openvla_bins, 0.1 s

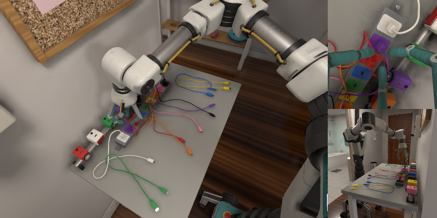R -148 43 718, -12 54 83, -87 -46 18, 30, tips 0 -22 200, 18 11 199, -19 11 199. Base. Camera 681, -4 -62 -79

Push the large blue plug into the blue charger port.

139 118 124 128 129 127 44 128 128 128 128 128 128 128 128 128 128 128 128
